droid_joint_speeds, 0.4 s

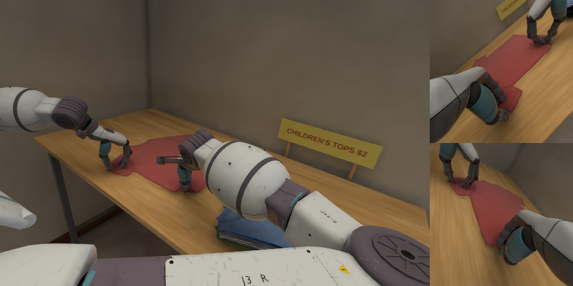R joints 120 56 -89 124 63 -56 38, 671 -102 818, 1 1 -100, 79 61 2, 0, tips 23 54 147, 30 71 151, 6 74 151. L joints 109 66 -76 132 57 -66 49, 634 187 822, 0 -1 -100, -93 37 0, 22, tips 21 -34 154, 30 -74 155, 6 -78 155. Torso joints 275. Base. Camera 126 -459 1321, 81 38 -44, 47 -88 9

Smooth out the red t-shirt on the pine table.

[-0.01, -0.03, 0.00, -0.03, 0.00, 0.00, 0.00, 1.00, 0.000, 0.011, -0.002, 0.000, -0.012, 0.000, 0.000, -0.010, 0.000, 0.00, -0.03, 0.00, -0.03, 0.00, 0.00, -0.01, 0.97, 0.002, -0.017, 0.001, 0.000, 0.020, 0.000, 0.000, 0.016, 0.000, 0.000, 0.000, 0.000, 0.000]
